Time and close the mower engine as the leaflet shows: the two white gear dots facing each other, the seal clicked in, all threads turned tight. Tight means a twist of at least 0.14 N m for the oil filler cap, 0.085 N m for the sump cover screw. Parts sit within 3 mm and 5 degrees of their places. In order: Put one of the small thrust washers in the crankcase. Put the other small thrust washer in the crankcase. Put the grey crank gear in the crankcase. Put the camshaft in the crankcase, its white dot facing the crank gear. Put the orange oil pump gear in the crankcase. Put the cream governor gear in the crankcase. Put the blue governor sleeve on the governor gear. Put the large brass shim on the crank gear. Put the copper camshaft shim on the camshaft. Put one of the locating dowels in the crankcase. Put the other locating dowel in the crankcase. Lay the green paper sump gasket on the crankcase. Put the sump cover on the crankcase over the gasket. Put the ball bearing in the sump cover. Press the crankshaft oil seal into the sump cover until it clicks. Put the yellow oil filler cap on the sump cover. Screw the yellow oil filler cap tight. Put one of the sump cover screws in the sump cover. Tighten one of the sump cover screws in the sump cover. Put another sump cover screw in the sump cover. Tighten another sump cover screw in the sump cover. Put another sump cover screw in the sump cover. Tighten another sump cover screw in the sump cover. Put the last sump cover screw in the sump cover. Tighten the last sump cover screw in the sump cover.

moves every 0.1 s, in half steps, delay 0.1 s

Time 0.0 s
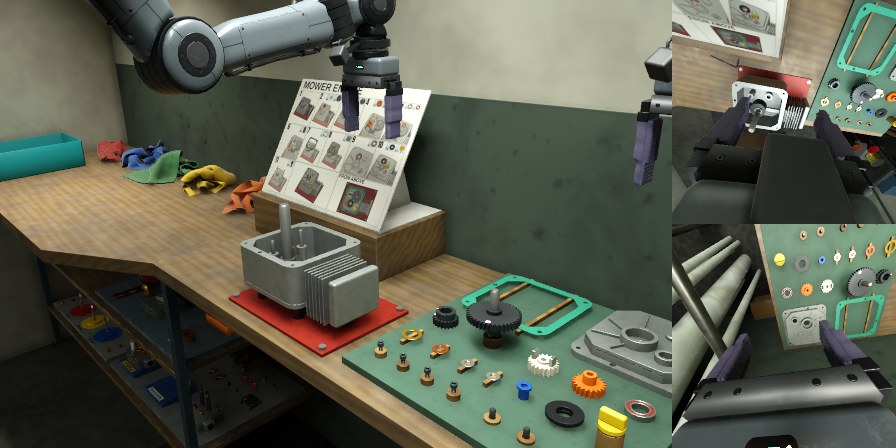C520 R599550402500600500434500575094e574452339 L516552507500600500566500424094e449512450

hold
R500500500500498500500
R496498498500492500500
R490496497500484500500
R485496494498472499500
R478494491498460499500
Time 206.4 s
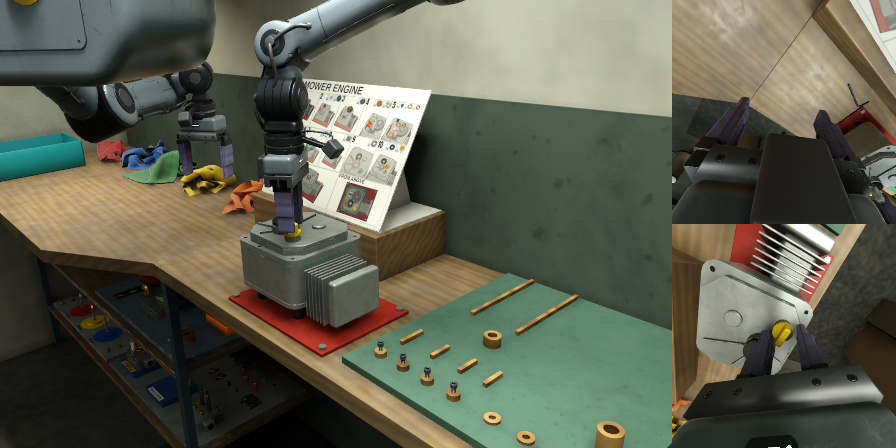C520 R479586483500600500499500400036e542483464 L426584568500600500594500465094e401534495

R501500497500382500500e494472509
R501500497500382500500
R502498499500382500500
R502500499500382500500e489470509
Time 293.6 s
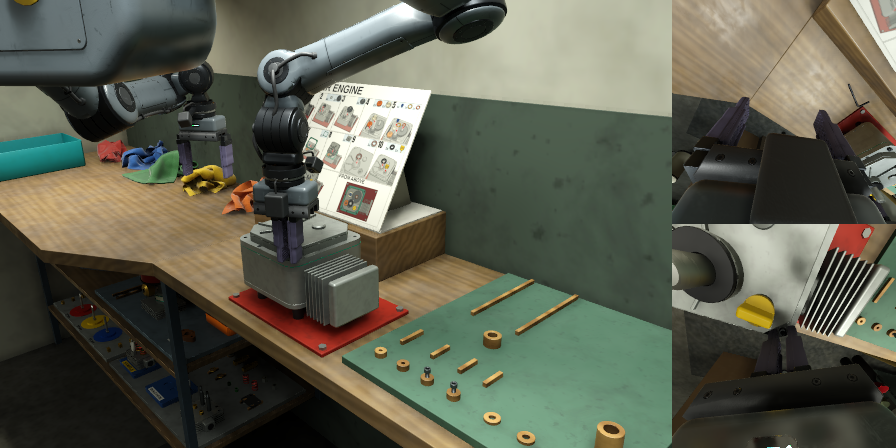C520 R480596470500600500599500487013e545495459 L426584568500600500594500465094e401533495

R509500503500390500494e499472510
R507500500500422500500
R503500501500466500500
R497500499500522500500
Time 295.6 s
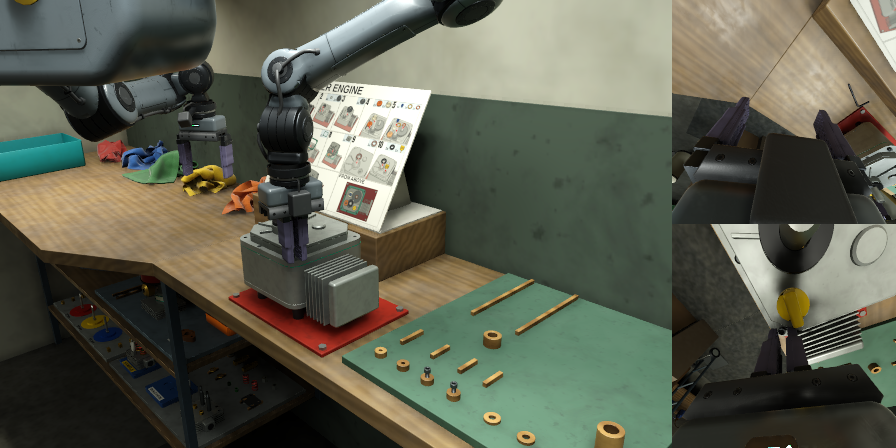C520 R481596471500600499585500552013e545491460 L426584568500600500594500465094e401533495

R493500497500570500500
R492500498500600500500e500522493
R490500499500612500500
R491500501500616500497
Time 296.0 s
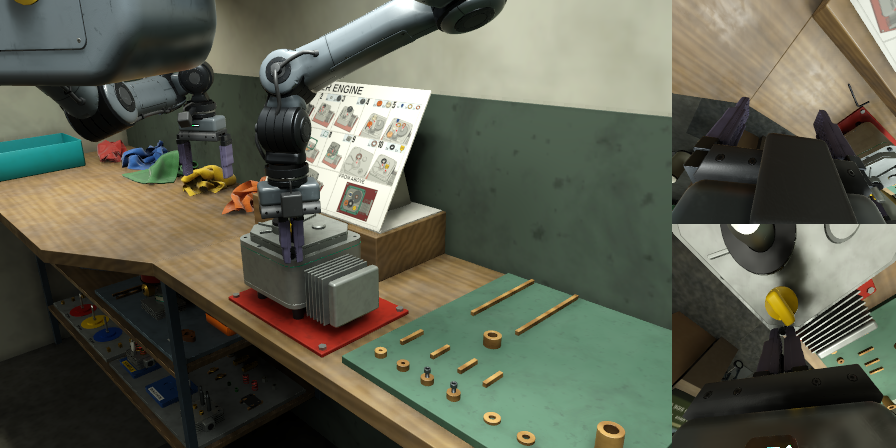C520 R480596470500600500600500499009e545496459 L426584568500600500594500465094e401533495

R491500504501610502504e502520492
R495500503501578502500
R497500502500534500500
R502500499500478500500
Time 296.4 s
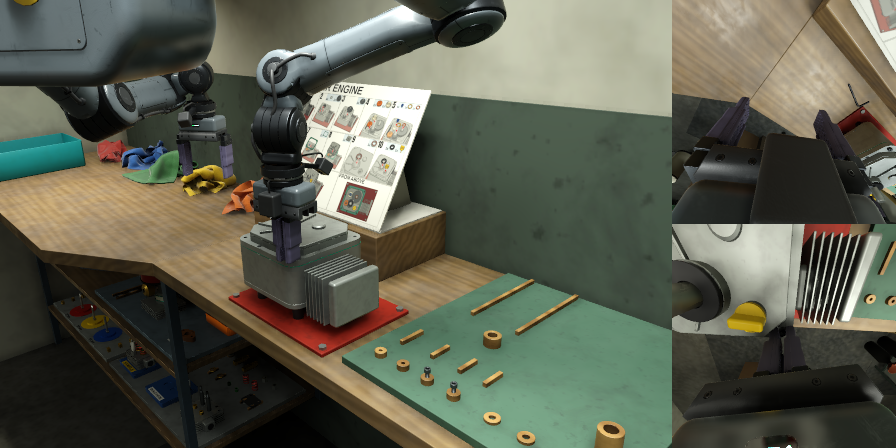C520 R478596471500600500577500437011e545499458 L426584568500600500594500465094e402533495

R505500497500430500500
R509500496500400500500
R509500499500388500500e501472509
R510500501500384500500
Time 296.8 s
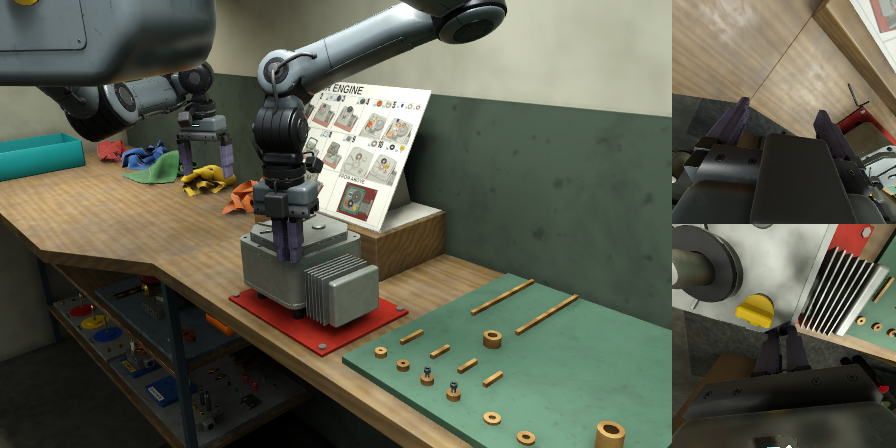C520 R480596470500600500599500487013e545495459 L426584568500600500594500465094e402533495

R509498503500390500494
R506500501500422500500
R503500501500464500500
R497500499500522500500
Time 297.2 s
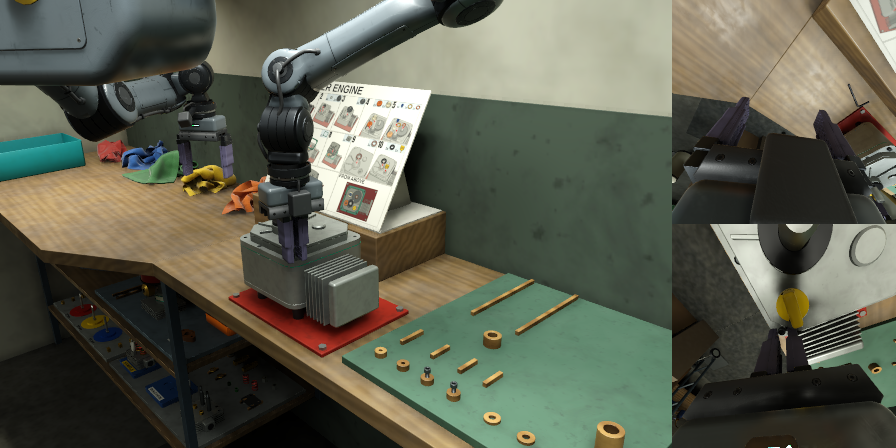C520 R481596471500600500585500552013e545491460 L426584568500600500594500465094e401533495

R494500499500572500500
R493500500500600500500e501518494
R491500501500612500500
R491500504500616500497
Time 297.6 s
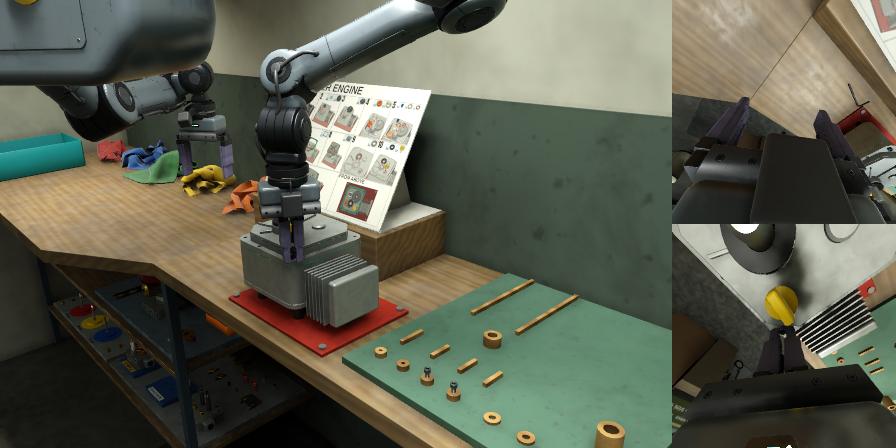C520 R480596470500600500600500499009e545495459 L426584568500600500594500465094e402533495

R492500506500610500503
R493500504500578500500
R498500504501540502500
R499500503501516502500
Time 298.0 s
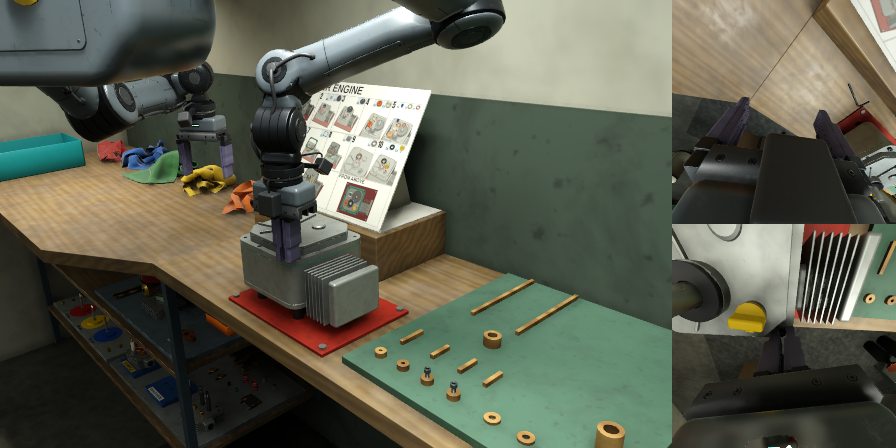C520 R478596471500600500577500436009e545499457 L426584568500600500594500465094e402533495

R500500500500504500500
hold
hold
hold
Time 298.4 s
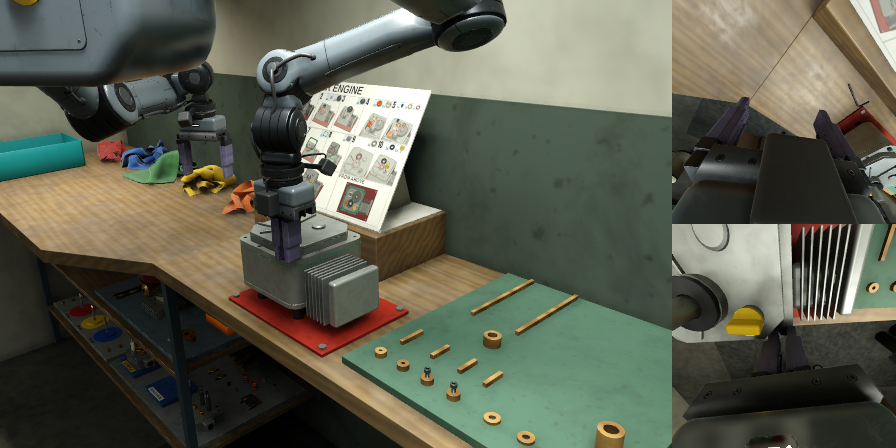C520 R478596471499600500574500433012e545500457 L426584568500600500594500465094e402533495

hold
R503500498500462500500e499486506
R505500497500420500500
R508500497500398500500
R509500496500388500500
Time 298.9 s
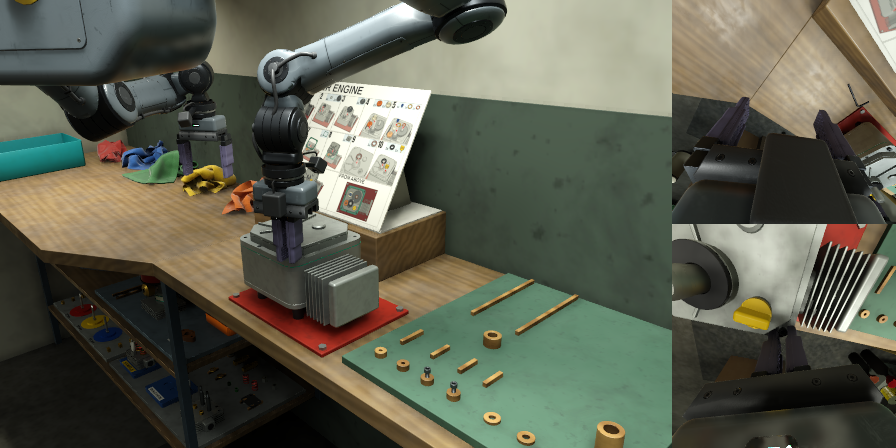C520 R479596471500600500597500476012e545496458 L426584568500600500594500465094e401533495

R509500499500384500500
R508500502500390500495e498472511
R507500503500422500500
R504500502500466500500
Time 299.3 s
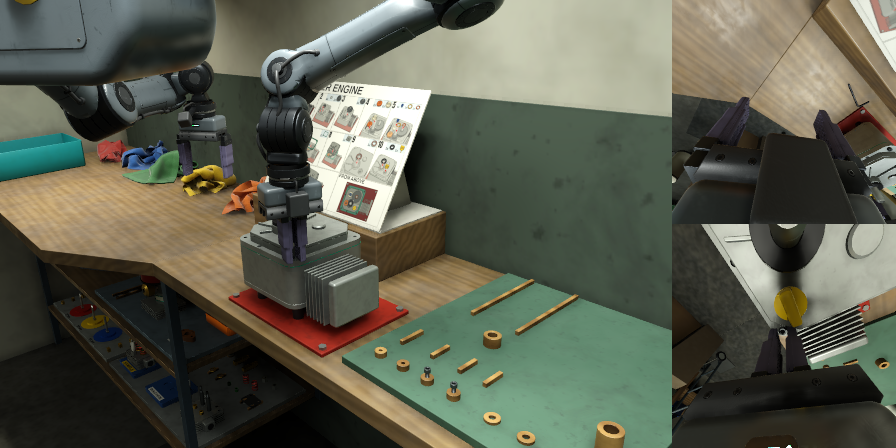C520 R481596471500600500587500550012e545491460 L426584568500600500594500465094e401533495

R497500499500522500500
R496500498500570500500
R492500498500600500500
R491500501500612500497e498522494
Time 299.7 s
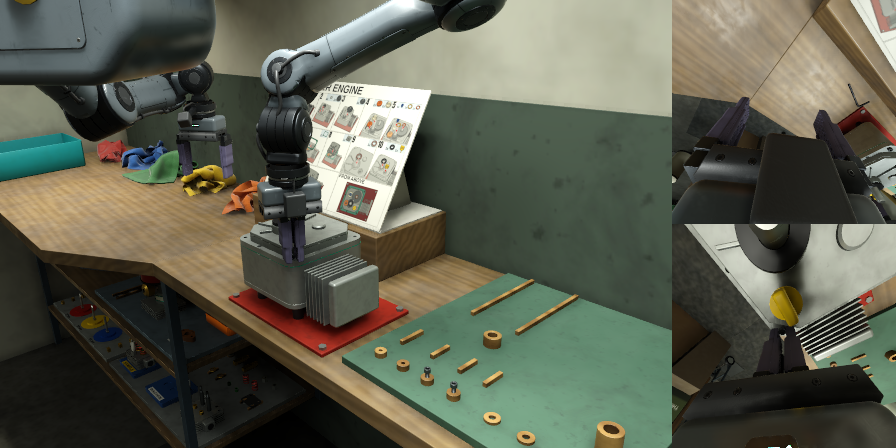C520 R480596470500600500599500510009e545495459 L426584568500600500594500465094e401533495

R489500502500616500497e495522496
R491500504500612500504e498522494
R495500503500578500500
R497500502500534500500
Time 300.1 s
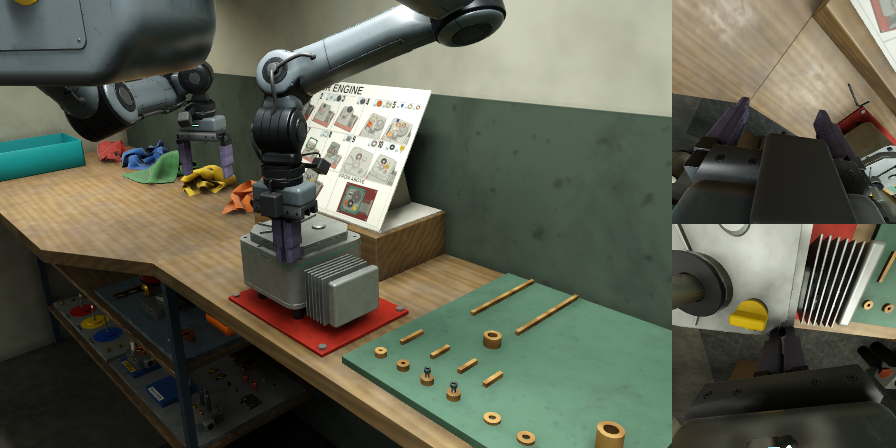C520 R478596471500600500579500439010e545499458 L426584568500600500594500465094e402533495

R502500499500478500500
R505500497500430500500
R508500497500400500500
R511500498500388500500e501472509
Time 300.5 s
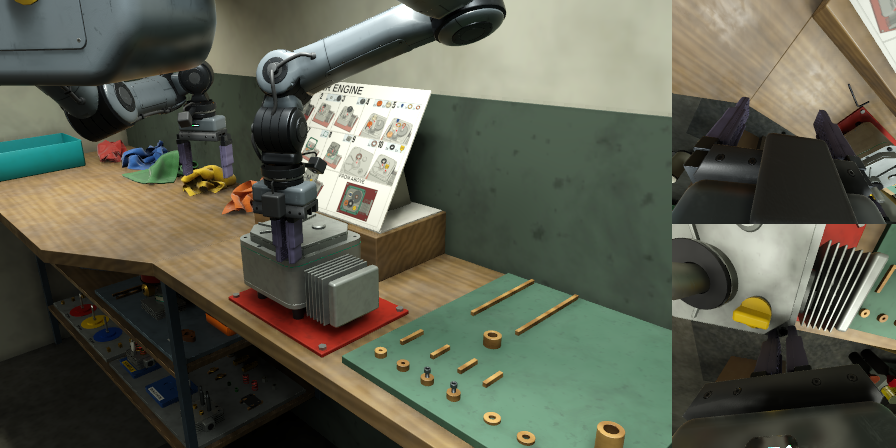C520 R479596470500600500597500476013e545497458 L426584568500600500594500465094e401533495

R510500501500384500500
R509498503500390500494
R506500501498422501500
R503500501500466500500
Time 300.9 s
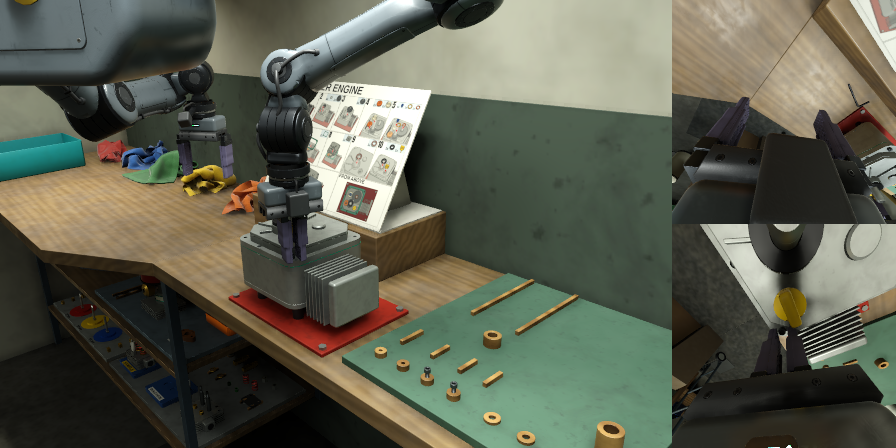C520 R481596471500600499587500550013e545491460 L426584568500600500594500465094e401533495

R497500499500522500500
R494500499500570500500
R493500500500600500500e501516494
R491500501500612500497
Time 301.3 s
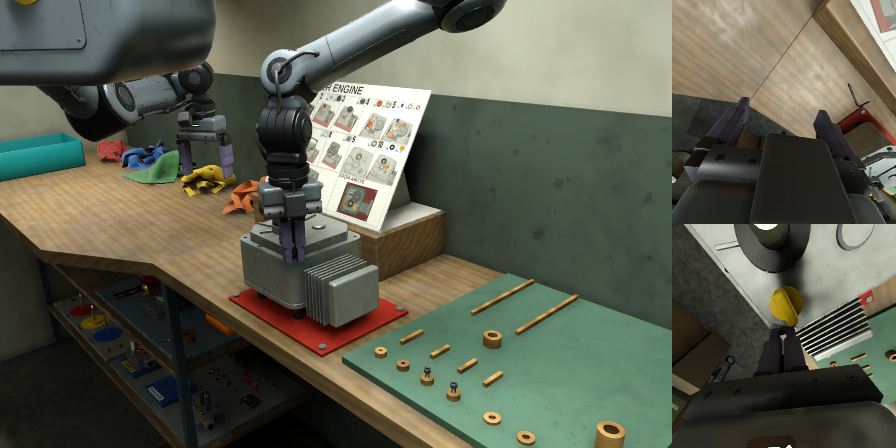C520 R480596470500600499600500510009e545494459 L426584568500600500594500465094e401533495

R491500504500616500497
R491498504500612500504
R495498503500578500500
R498498504500534500500
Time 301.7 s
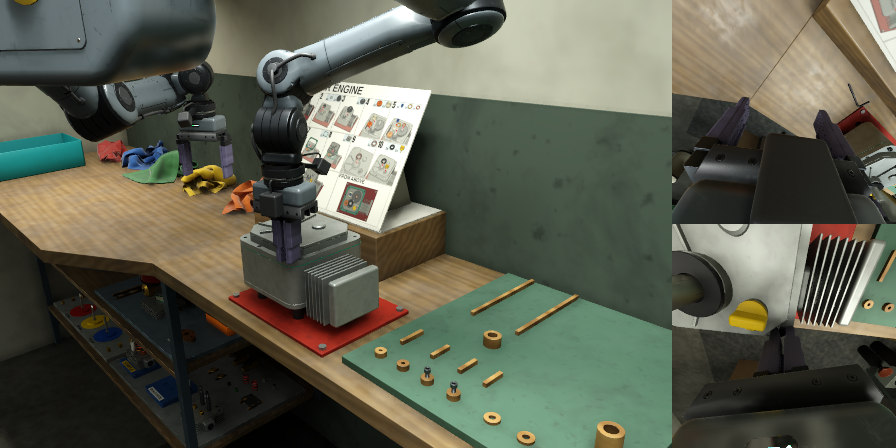C520 R478596471499600500579500439009e545499457 L426584568500600500594500465094e402533495

R503498501500478500500
R505500497500428500500
R507500496500400500500e501476509
R509500496500388500500e501470512
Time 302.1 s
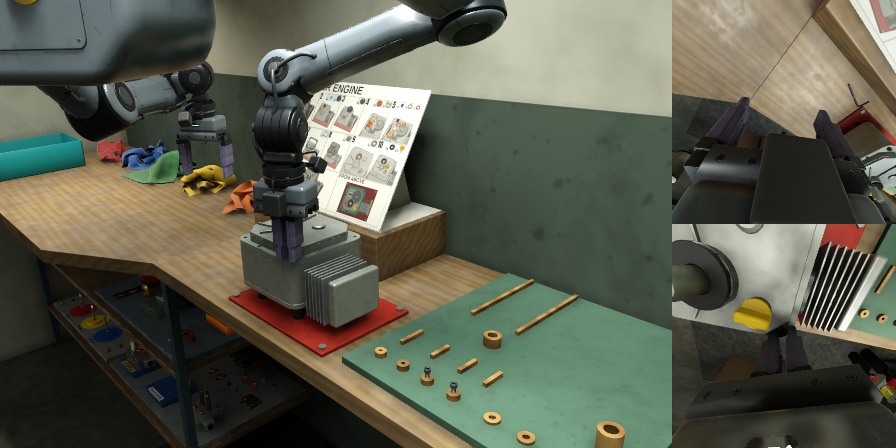C520 R479596470500600499597500477013e545496458 L426584568500600500594500465094e401533495

R510500501500384500500e499474510
R508500502500390500494e498478508
R507500503500422500500
R503500501500466500500
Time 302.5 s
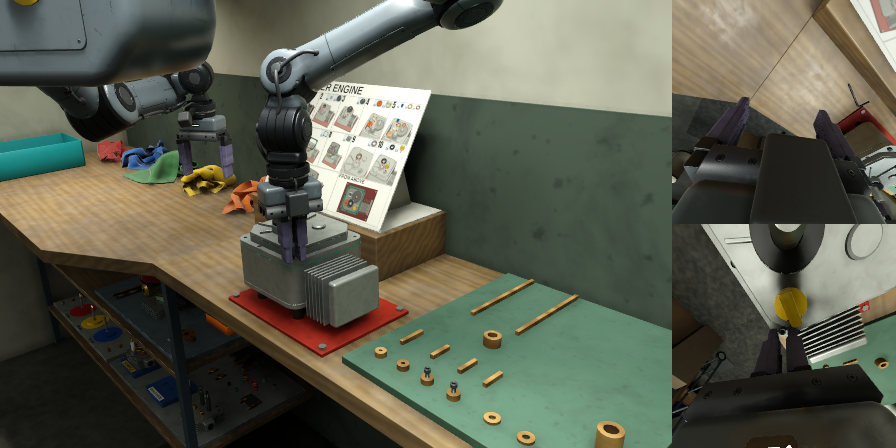C520 R481596471500600499587500550013e545492460 L426584568500600500594500465094e402533495

R497500499500522500500
R494500499500570500500
R493500500500600500500e502520492
R491500501500612500500
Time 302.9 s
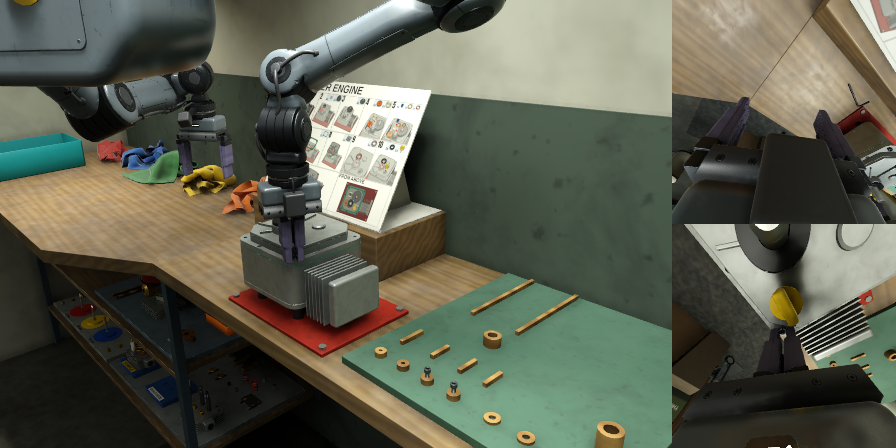C520 R480596470500600499600500510009e545494459 L426584568500600500594500465094e401533495

R491500504500616500497
R492500506500612500504e500522493
R495500503500578500500e499514496
R498500504500540500500
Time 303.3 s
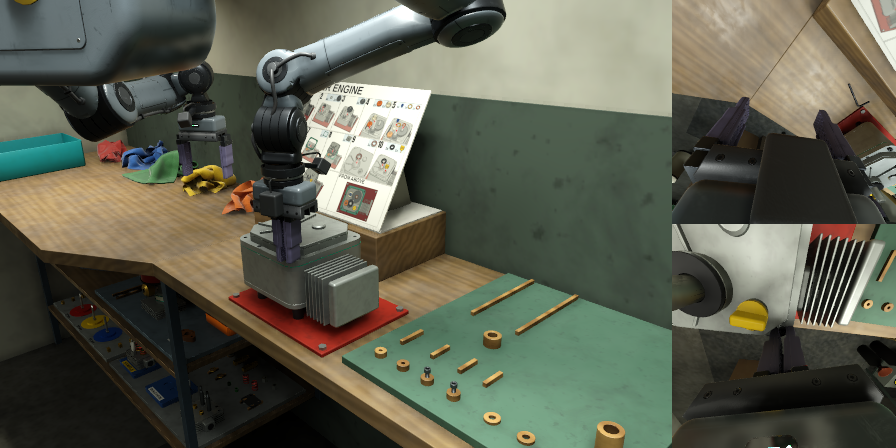C520 R478596471500600499579500439008e545499458 L426584568500600500594500465094e402533495

R499500503500516500500
hold
hold
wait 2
R503500498502462499500
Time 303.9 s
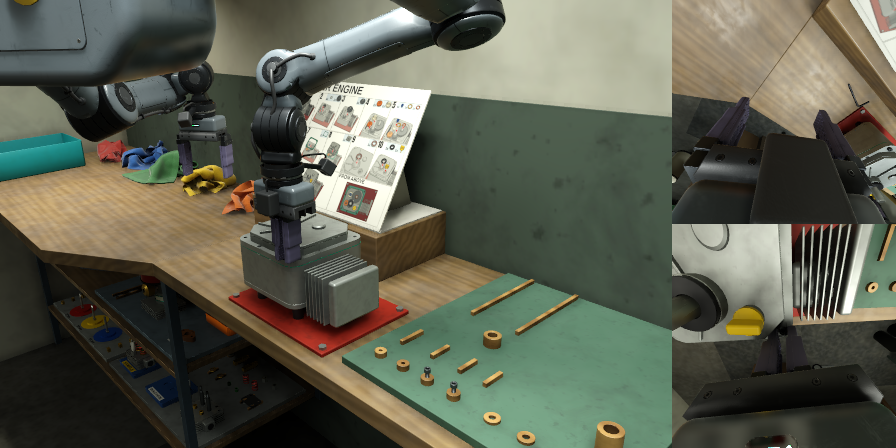C520 R478596471499600499574500433012e545499457 L426584568500600500594500465094e402533495

R507500496501420502500
R507500496500398500500e503476508
R509500496500388500500e498472511
R508500502500384500500e498472511
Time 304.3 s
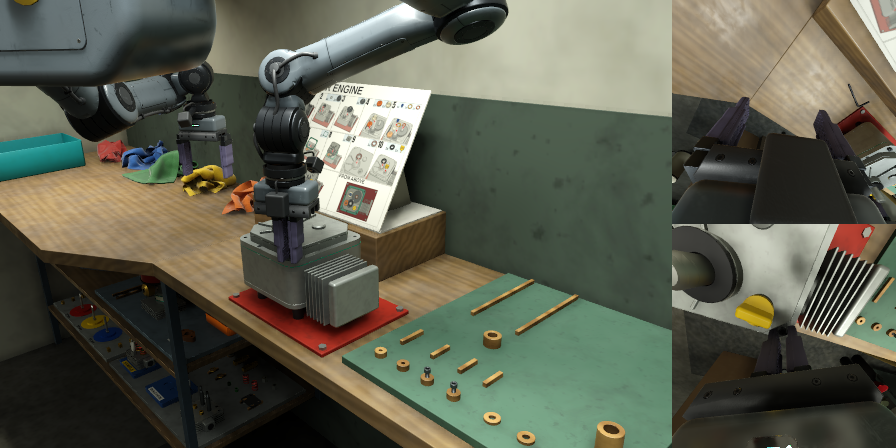C520 R480596470500600500599500487013e545495459 L426584568500600500594500465094e401533495

R509500503500390500494
R506500501500422500500
R503500501500466500500
R497500499500522500500
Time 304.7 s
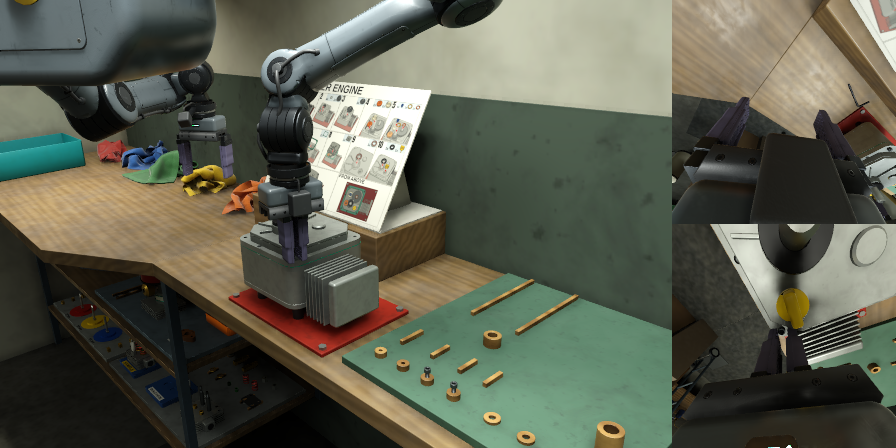C520 R481596471500600499585500552009e545491460 L426584568500600500594500465094e401533495

R494500499500570500500
R493500500500600500500e500520493
R491500501500614500497
R492500503500616500500
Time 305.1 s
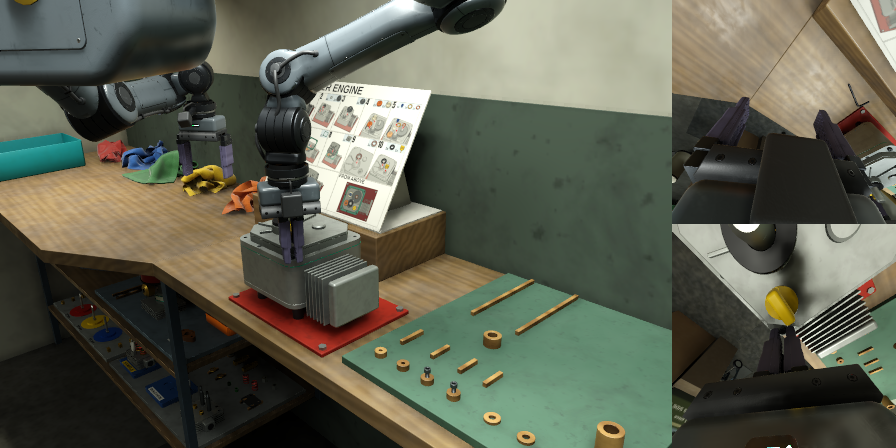C520 R480596470500600499600500499008e545496459 L426584568500600500594500465094e401533495

R493500504500610500504
R495500503502578499500
R499500503502534499500
R503500501500478500500e499490506
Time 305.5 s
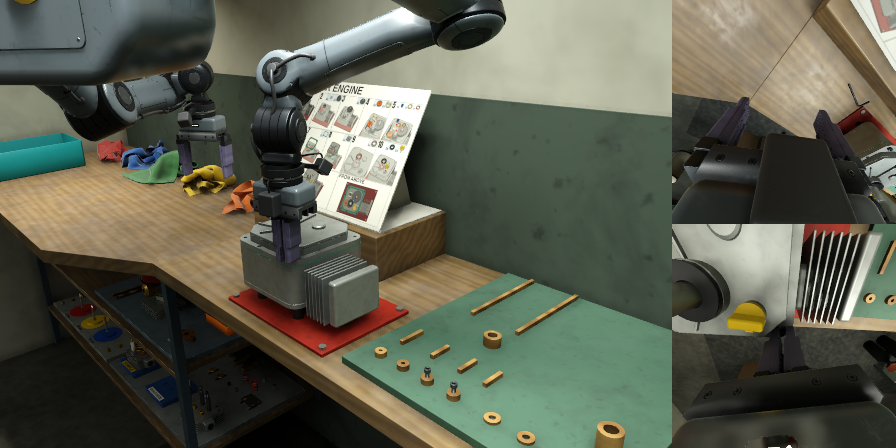C520 R478596471500600500578500437012e545500457 L426584568500600500594500465094e401533495

R505500497500430500500
R507500496500400500500
R508500497500388500500
R510500501500384500500e499470510
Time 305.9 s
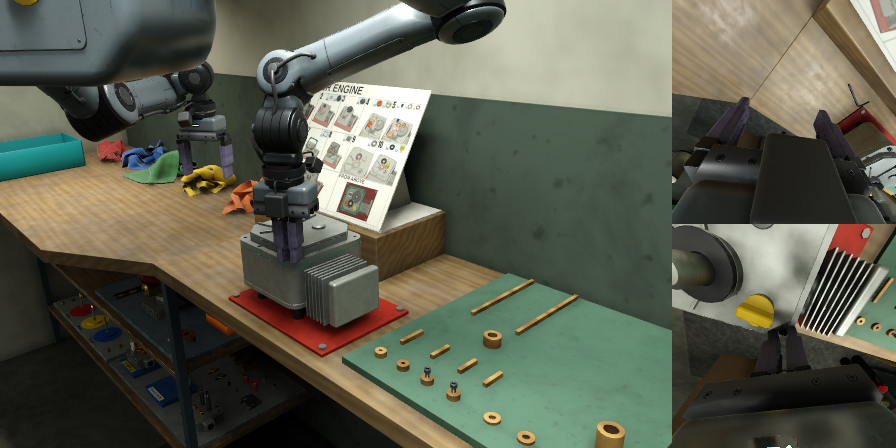C520 R480596470500600500599500487012e545496459 L426584568500600500594500465094e402533495

R509500503500390500495
R507500503500422500500
R502500499500466500500
R498500497500522500500
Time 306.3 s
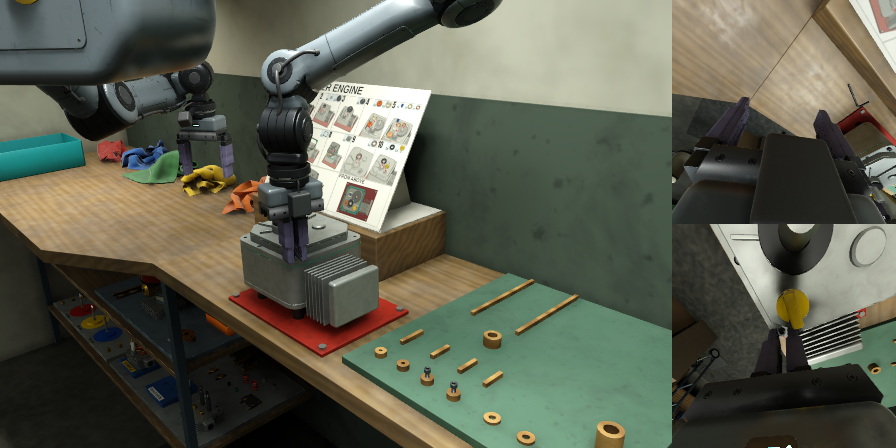C520 R481596471500600500585500552012e545491460 L426584568500600500594500465094e401533495

R494500499500570500500
R492500498500600500500
R490500499500612500500e498524494
R491500501500616500497e497522495
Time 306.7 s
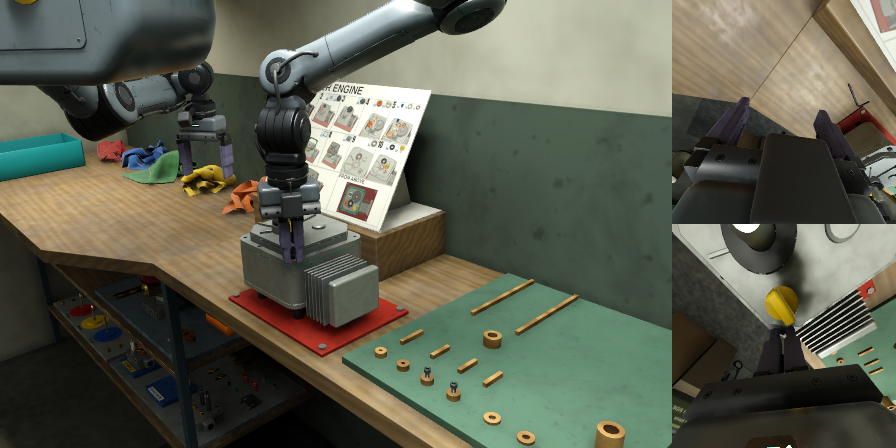C520 R480596470500600500600500499009e545496459 L426584568500600500594500465094e401533495

R492500503498610501504e498520494
R495500503498578501500
R497500502500536500500
R502500499500478500500
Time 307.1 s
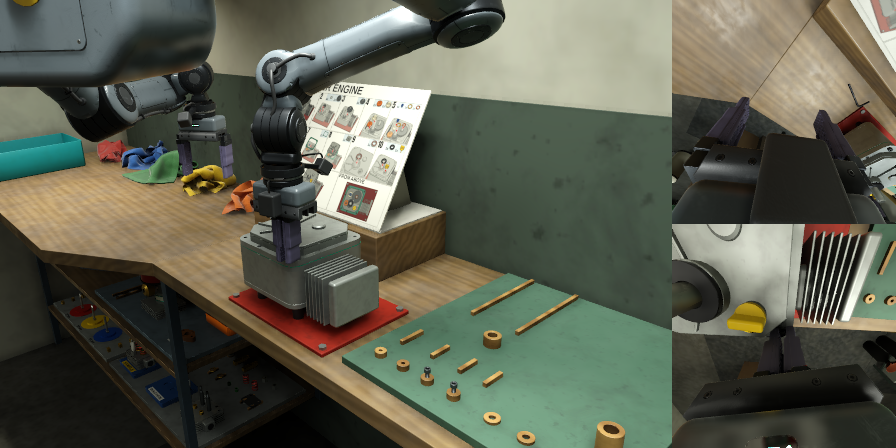C520 R478596471500600499577500437013e545499458 L426584568500600500594500465094e402533495

R505500497500428500500
R508500497500400500500
R509500499500388500500e501474509
R510500501500384500500e499470510
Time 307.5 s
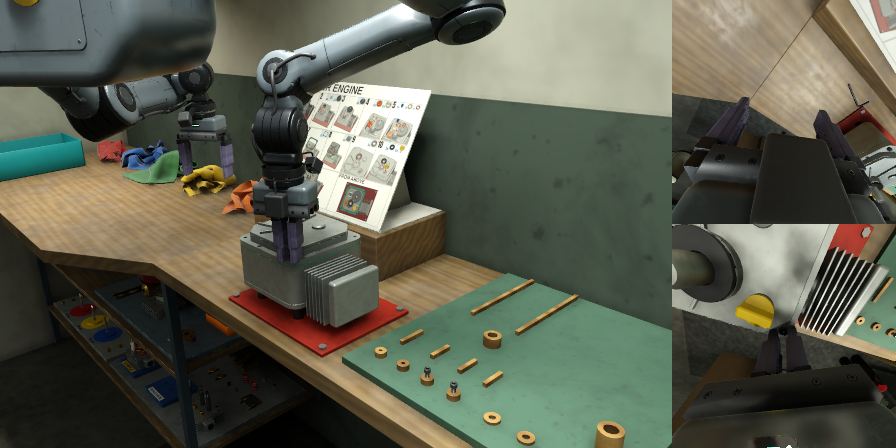C520 R480596470500600499599500487013e545495459 L426584568500600500594500465094e402533495

R509498503500390500494e501472509
R506500501500422500500e503482505
R503500501500466500500
R497500499500522500500
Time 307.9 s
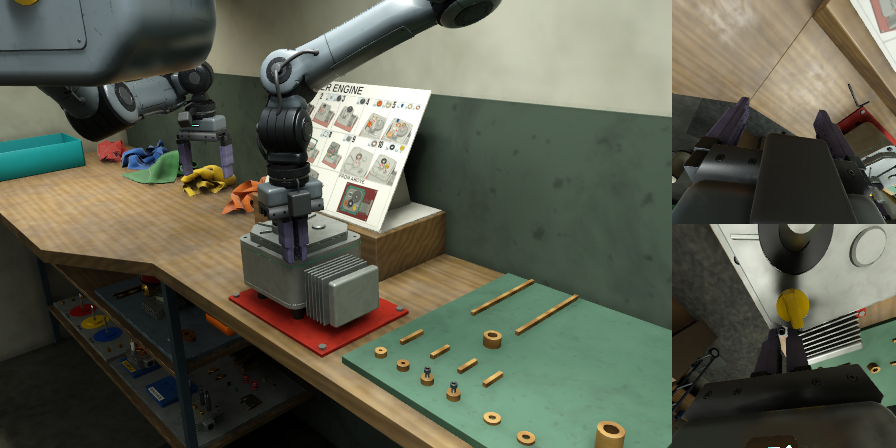C520 R481596470501600500585500552013e545491460 L426584568500600500594500465094e402533495

R494500499500570500500
R493500500500600500500
R491500501500612500500e502524492
R492500503500616500497e500520493
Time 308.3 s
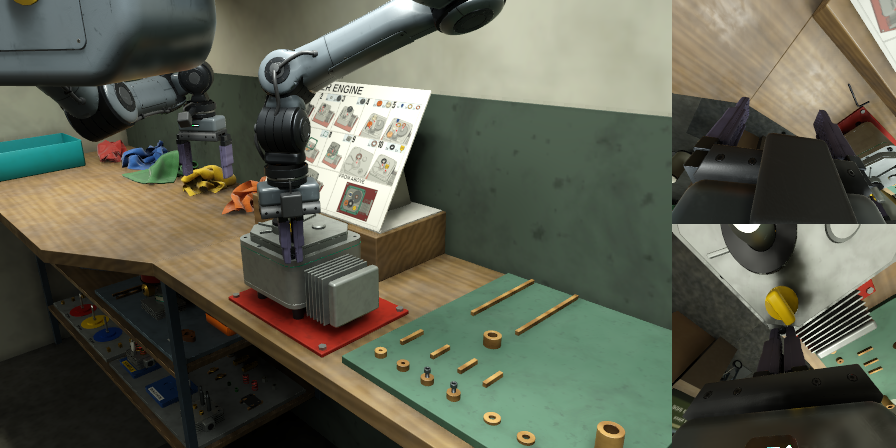C520 R480596470500600499600500499009e545496459 L426584568500600500594500465094e402533495

R492500506500612500504e500520493
R495500503500578500500e501514494
R498500504500540500500
R499500503500516500500
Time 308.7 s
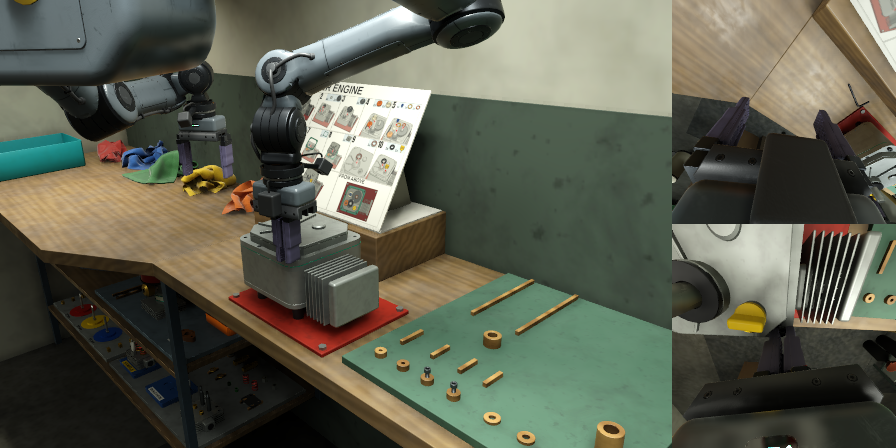C520 R478596471500600499577499436012e545499458 L426584568500600500594500465094e402533495

hold
hold
hold
hold
R503500498502462499500
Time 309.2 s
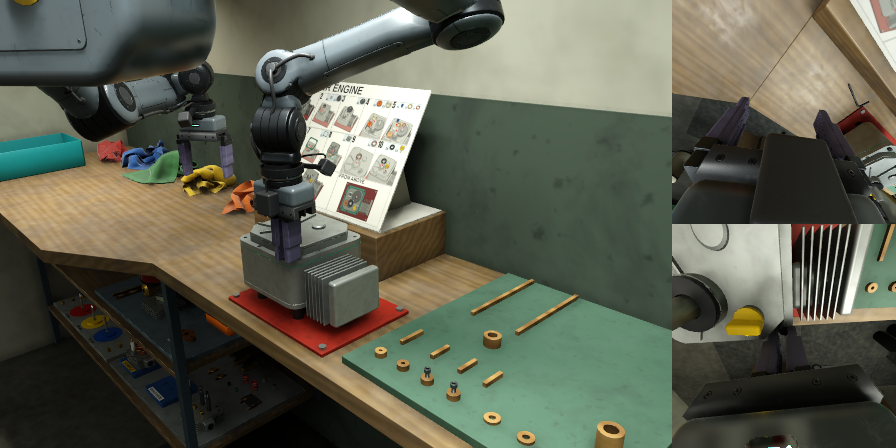C520 R478596471500600499574499433012e545499458 L426584568500600500594500465094e402533495

R507500496502420499500
R507500496500398500500
R508500497498388501500
R510500501500384500500e501472509
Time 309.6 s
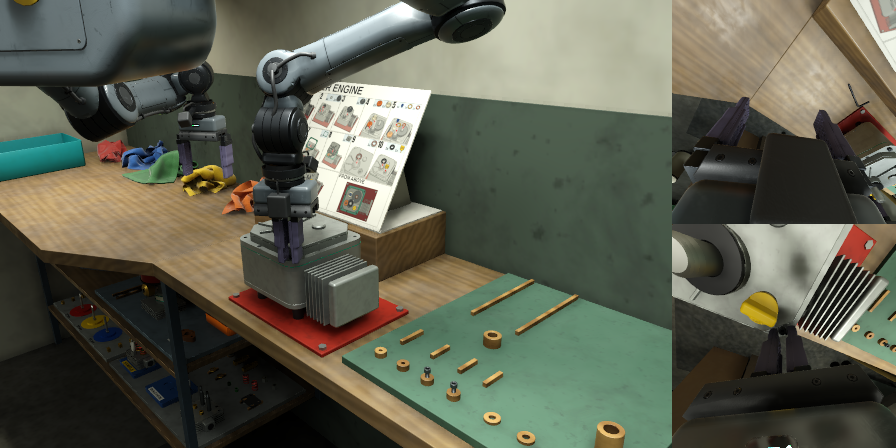C520 R480596470500600499600500498013e545496459 L426584568500600500594500465094e402533495

R508500502500390500494e501468512
R506500501500422500500
R503500501500466500500
R499500498500522500500
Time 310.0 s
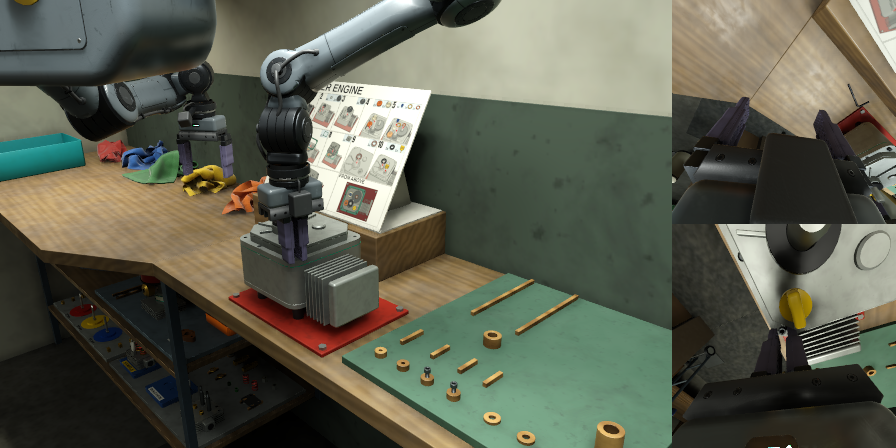C520 R481596471501600500585500553013e545491460 L426584568500600500594500465094e402533495

R494500499500570500500
R493500500500600500500
R491500501500612500500
R492500503500616500497e498522494
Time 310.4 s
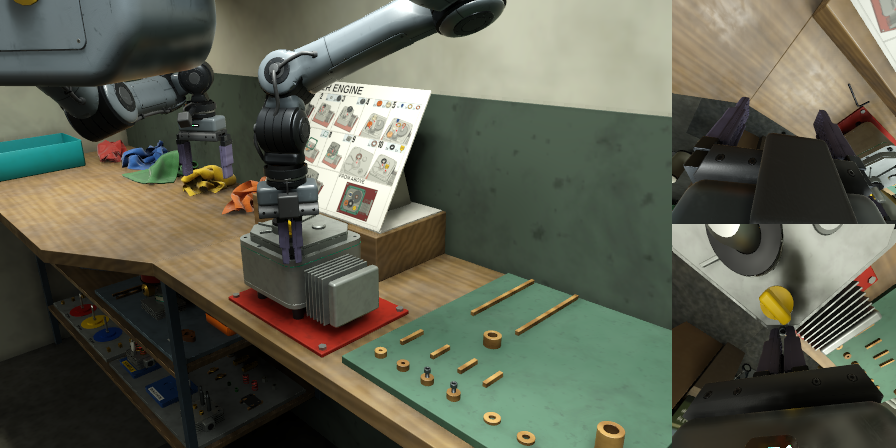C520 R480596470500600499599499488009e545496459 L426584568500600500594500465094e402533495

R493500504500612500504e497518495
R496500505502578499500
R499500503502534499500
R503500501500476500500
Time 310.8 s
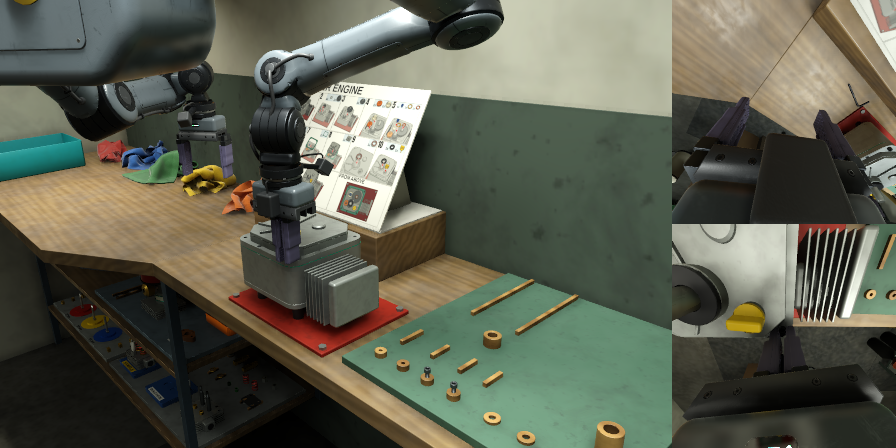C520 R478596471501600500577499436009e544499458 L426584568500600500594500465094e402533495

R506500498500430500500
R508500497500402500500
R509500496500388500500e503472508
R510498501500382500500e504468509
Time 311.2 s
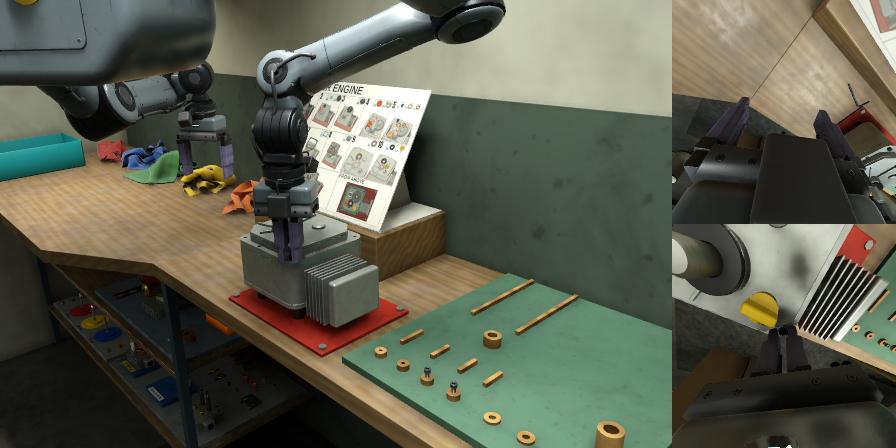C520 R480596470501600500600499498013e545495459 L426584568500600500594500465094e401533495

R508498502500388500494e501472509
R506500501500424500500
R501500502500466500500
R497500499500522500500
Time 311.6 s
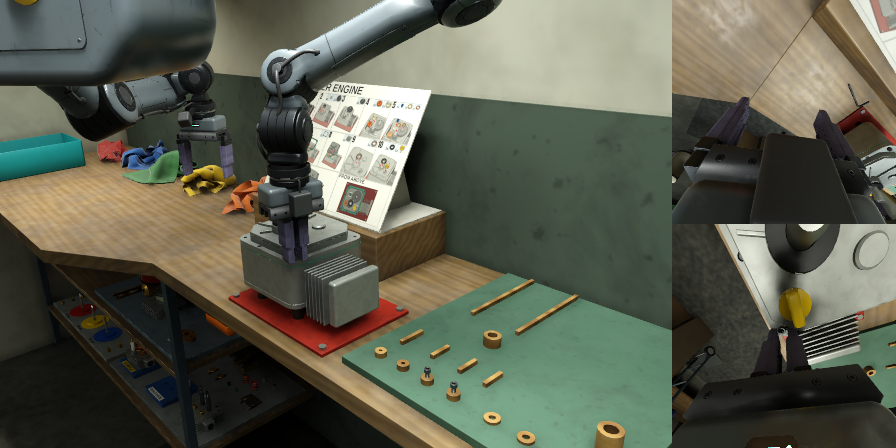C520 R481596471501600500585499553009e545491460 L426584568500600500594500465094e402533495

R494500499500570500500
R493500500500600500500
R491500501500612500497
R492500503500616500497e498522494
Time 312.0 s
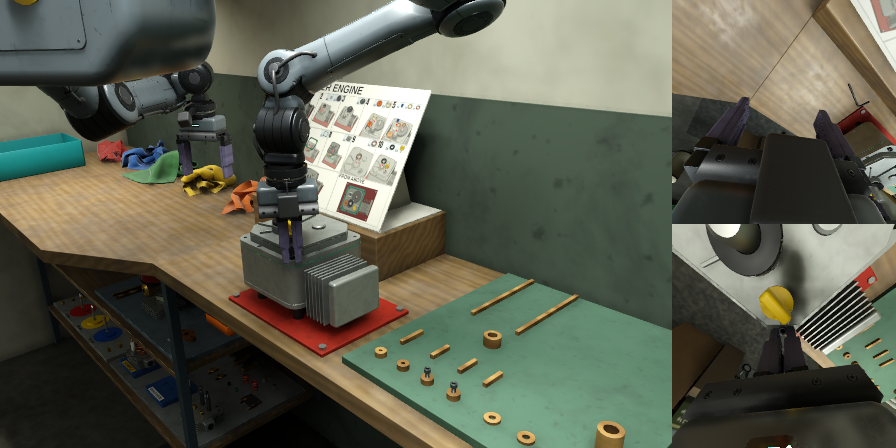C520 R480596470501600500599499489009e545496459 L426584568500600500594500465094e402533495

R493500504500612500504e498520494
R496500505500578500500e499514496
R499500503500534500500
R503500501500478500500
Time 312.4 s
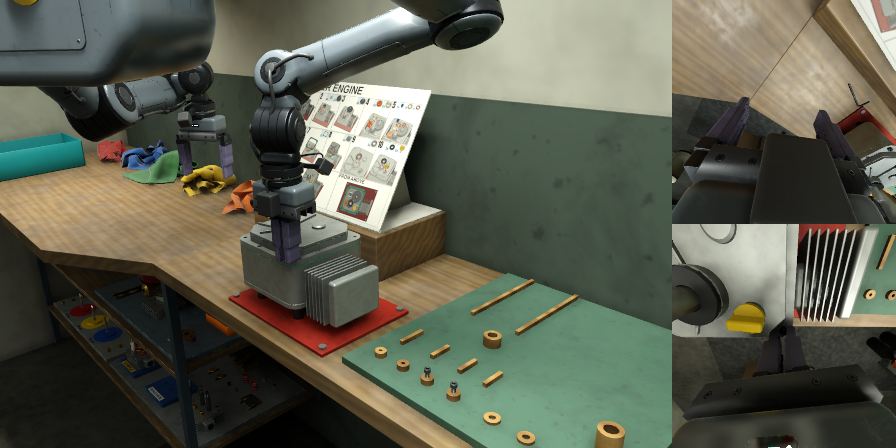C520 R479596471501600499577499436013e545499458 L426584568500600500594500465094e402533495

R505500497500430500500
R507500496500400500500
R508500497500388500500e503474508
R510500501501382502500e501466509
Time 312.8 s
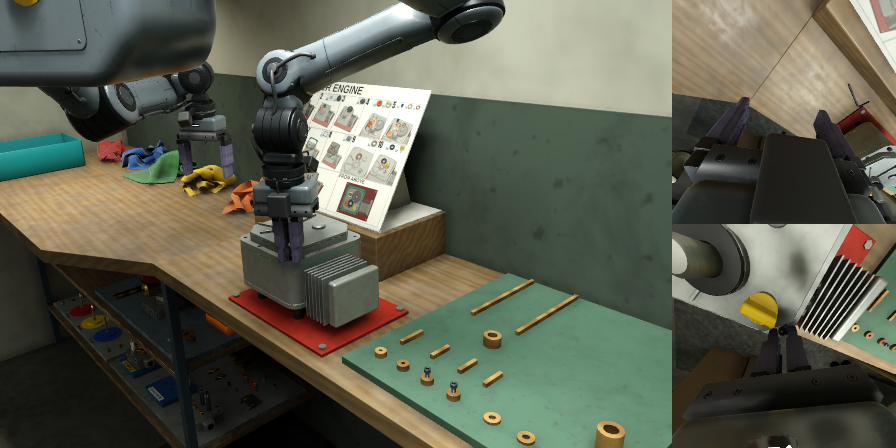C520 R480596470501600500600499498013e545495459 L426584568500600500594500465094e402533495

R509500503501388502494e502472506
R506500501500422500500
R502500499500466500500
R497500499500524500500
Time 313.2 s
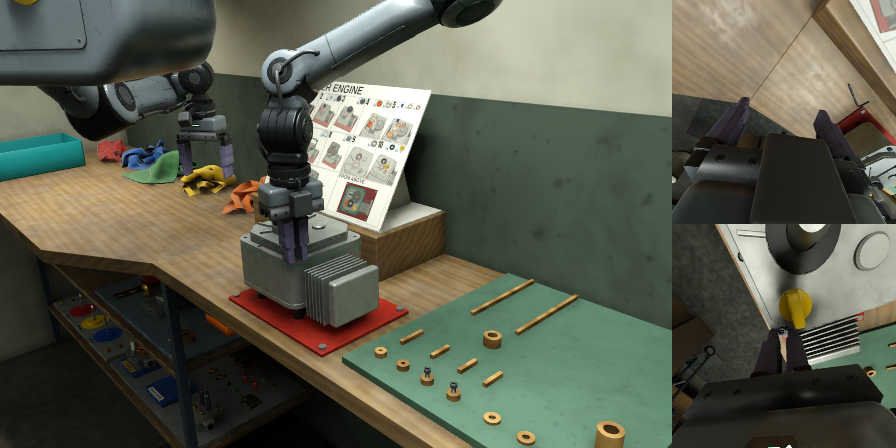C520 R481596471500600500585500553009e545491460 L426584568500600500594500465094e402533495

R494500499500572500500
R493500500500598500500
R491500501500612500497
R492500503500618500497e498522494
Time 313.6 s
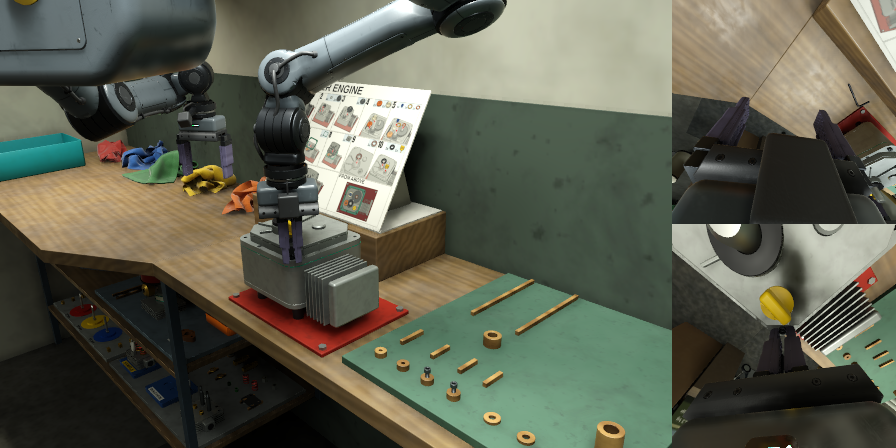C520 R480596470501600500599499489009e545497458 L426584568500600500594500465094e402533495

R493500504500612500504e498516497
R495500503500578500500
R498500501500540500500
R498500501500516500500
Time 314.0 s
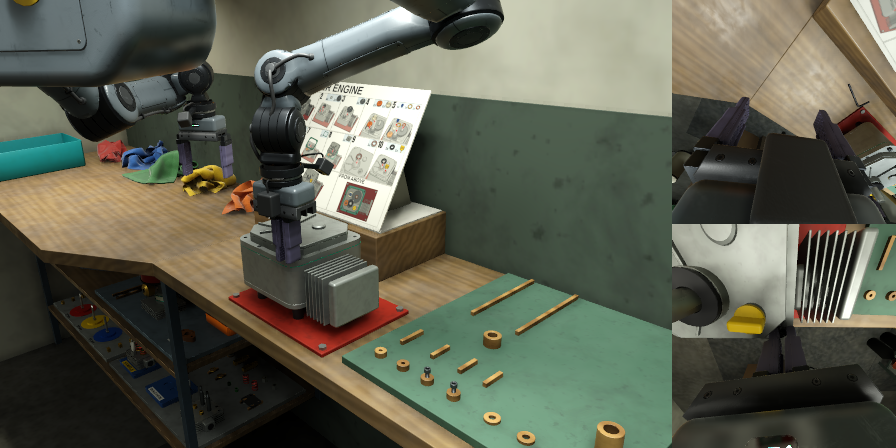C520 R479596471501600500576499435013e545499458 L426584568500600500594500465094e402533495

hold
hold
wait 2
R502498499500466500500
R505498497500432500500
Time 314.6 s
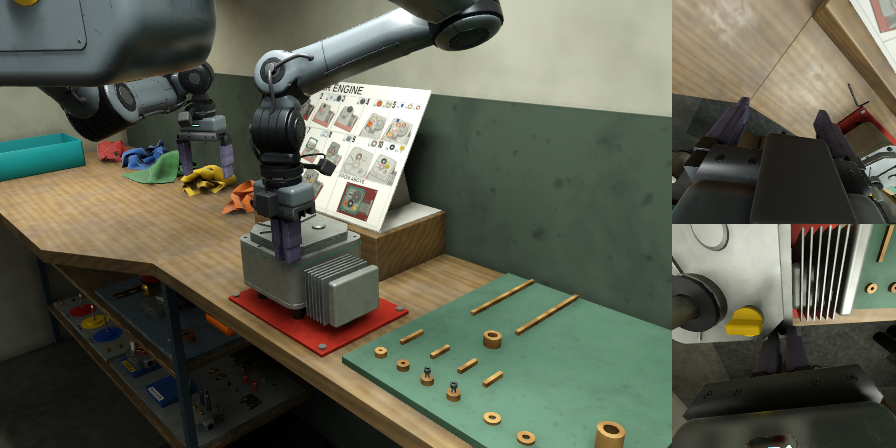C520 R478596471501600500577499436013e545499458 L426584568500600500594500465094e402533495

R507498496500420500500
R507500496500418500500
R506498498500418500500e502478506
R507498500500424500487
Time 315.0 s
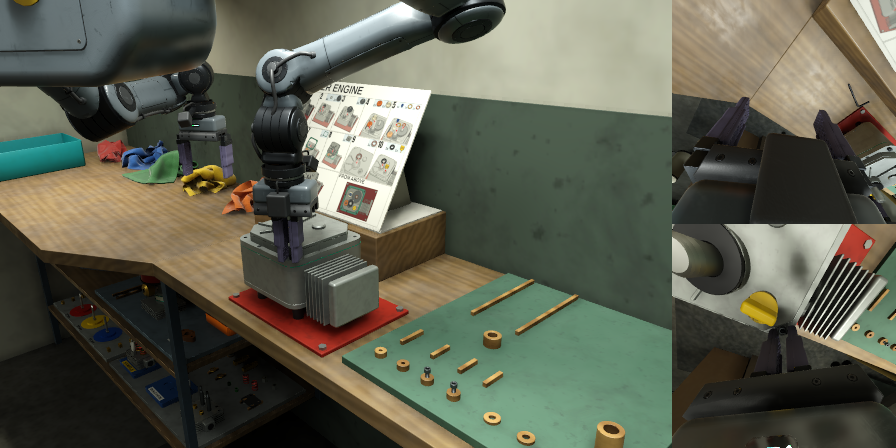C520 R480596470501600500600499491013e545495459 L426584568500600500594500465094e402533495

R504500502500454500500
hold
R500500500500498500500
hold
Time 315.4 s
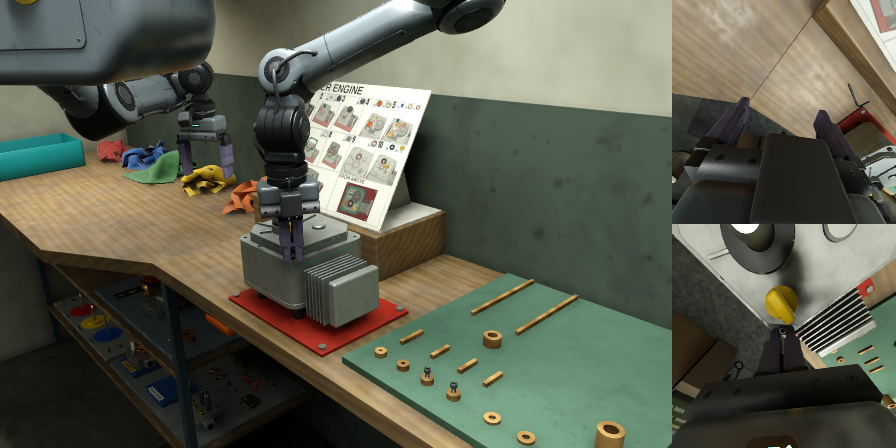C520 R480596470501600500598499520008e545494459 L426584568500600500594500465094e401533495

hold
R498500501500524500500
R497500499500548500500
R496500501500556500500
